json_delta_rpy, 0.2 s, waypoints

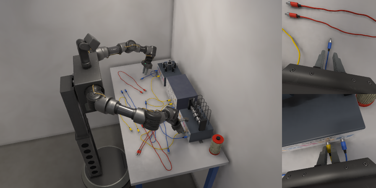R 653 -351 52, 47 -2 -88, -4 -100 0, 13. L 560 436 62, -33 -13 -93, -36 93 0, 26. Base. Camera 144 -1315 1413, 15 72 -67, 97 -24 -4

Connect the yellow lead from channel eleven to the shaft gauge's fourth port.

{"right": {"position": {"x": -2.2, "y": -0.7, "z": -0.1}, "rotation": {"roll": 0.0, "pitch": 0.1, "yaw": 0.0}, "grip": 0.23}, "left": {"position": {"x": -0.9, "y": 0.0, "z": 0.5}, "rotation": {"roll": 0.0, "pitch": -0.1, "yaw": 0.0}}, "base": {"forward": -0.1, "left": 0.0, "turn_left": 0.0}}
